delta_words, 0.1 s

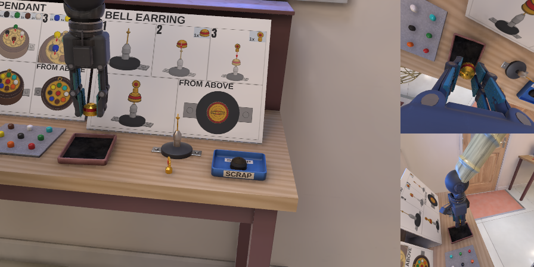R -211 317 854, 1 100 0, 100 -1 3, 31. Camera 425, 2 40 92, 100 -5 0

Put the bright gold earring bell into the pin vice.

R right 46 up 27 away 4 ccw 5 tipleft 1 close 6
